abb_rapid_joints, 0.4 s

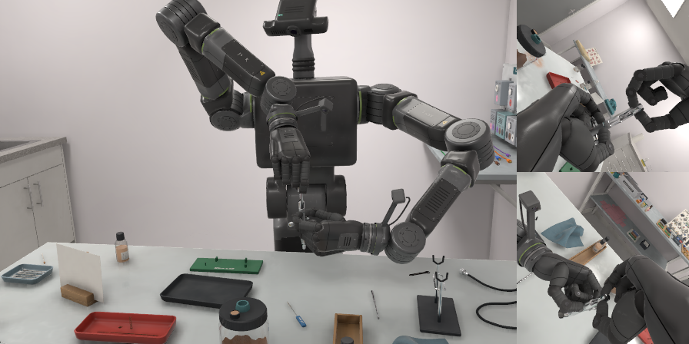R joints 141 15 -136 117 77 -40 97, 447 -37 221, 4 3 -100, 98 17 4, 1, tips 17 35 106, 19 56 108, 6 45 63, -10 42 56, -22 42 51. L joints 79 27 -115 75 -146 -58 -38, 437 -41 176, -65 -73 21, -75 67 2, 0, tips 18 -36 106, 19 -55 108, 7 -45 62, -11 -43 55, -23 -42 51. Torso joints 370. Base. Camera 1378 -71 502, -97 -5 -24, -4 100 -4
T_ROB_R: MoveAbsJ [141.0,14.5,-135.9,117.2,77.5,-39.9,96.8], vmax, fine, tool0;
T_ROB_R: g_MoveTo 0.6;
T_ROB_R: Set_thumb [16.6,34.8,105.6];
T_ROB_R: Set_index [18.6,56.3,107.6];
T_ROB_R: Set_middle [6.3,44.6,62.9];
T_ROB_R: Set_ring [-10.1,42.4,56.0];
T_ROB_R: Set_little [-21.8,41.6,51.1];
T_ROB_L: MoveAbsJ [78.6,27.2,-114.7,74.9,-145.9,-57.9,-38.0], vmax, fine, tool0;
T_ROB_L: g_MoveTo 0.0;
T_ROB_L: Set_thumb [18.2,-35.7,106.0];
T_ROB_L: Set_index [18.8,-55.2,107.7];
T_ROB_L: Set_middle [6.6,-45.4,62.4];
T_ROB_L: Set_ring [-10.6,-43.3,55.3];
T_ROB_L: Set_little [-22.5,-42.4,50.9];
Set_torso [370.0];
Set_base [0.0,0.0,0.0];

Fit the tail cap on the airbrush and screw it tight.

T_ROB_R: MoveAbsJ [131.8,11.1,-122.6,111.4,84.0,-71.1,116.8], vmax, fine, tool0;
T_ROB_R: Set_thumb [18.3,41.7,102.2];
T_ROB_R: Set_index [19.5,50.3,103.8];
T_ROB_R: Set_middle [6.3,44.6,62.8];
T_ROB_R: Set_ring [-10.6,42.0,56.5];
T_ROB_R: Set_little [-21.1,40.8,51.8];
T_ROB_L: MoveAbsJ [78.7,27.3,-114.7,75.1,-145.9,-57.7,-38.1], vmax, fine, tool0;
T_ROB_L: Set_thumb [20.7,-54.7,95.8];
T_ROB_L: Set_index [23.8,-34.3,89.8];
T_ROB_L: Set_middle [6.6,-45.4,61.9];
T_ROB_L: Set_ring [-10.8,-43.5,54.9];
T_ROB_L: Set_little [-21.6,-42.1,50.2];
